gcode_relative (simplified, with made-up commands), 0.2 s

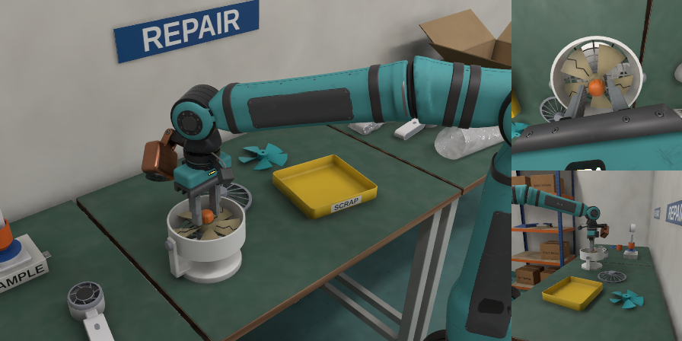R 477 331 924, 0 0 -100, -24 97 0, 38. Camera -307 732 1559, 71 -47 -52, -56 -83 0

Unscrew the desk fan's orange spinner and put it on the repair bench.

G91 G1 X0.5 Y-0.1 Z0.1 A0.2 B0.0 C-23.8 S38.2
